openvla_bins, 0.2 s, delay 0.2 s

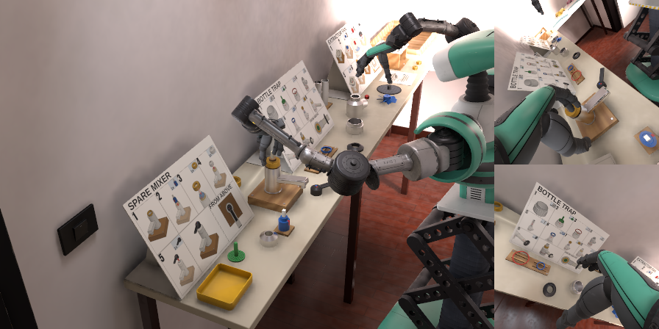R 437 -302 1939, 3 86 51, -78 -30 55, 96, tips 15 -12 123, 21 106 124, 4 106 125, -13 107 122, -28 104 102. L 71 -24 1715, 2 86 51, -57 43 -70, 56, tips 15 -11 124, 24 -83 125, 6 -82 125, -10 -40 66, -22 -39 60. Camera 1071, -3 -86 -51

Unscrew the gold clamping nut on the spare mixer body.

128 128 128 128 128 128 255 128 128 128 128 128 128 128 128 128 128 128 128 128 128 128 131 123 154 129 151 142 150 128 128 128 128 128 128 128 128 128 128 128 128 128 128 128
